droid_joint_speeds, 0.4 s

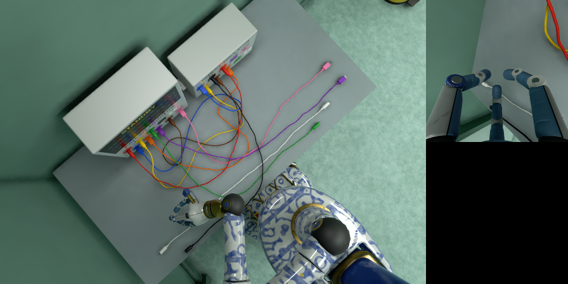R joints -97 84 -81 137 145 95 73, 408 345 95, 35 73 -59, -26 -53 -81, 26, tips 0 -21 147, 18 11 147, -18 10 147. Torso joints 565. Base. Camera 454 125 1274, 6 -5 -100, -66 -75 0

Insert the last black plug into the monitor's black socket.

[0.00, -0.40, 0.33, 0.08, -0.32, 0.15, -0.84, 0.82, 0.000, 0.000, 0.000, 0.000, 0.000, 0.000, 0.000, 0.000, 0.000, 0.001, 0.000, 0.000, 0.000]
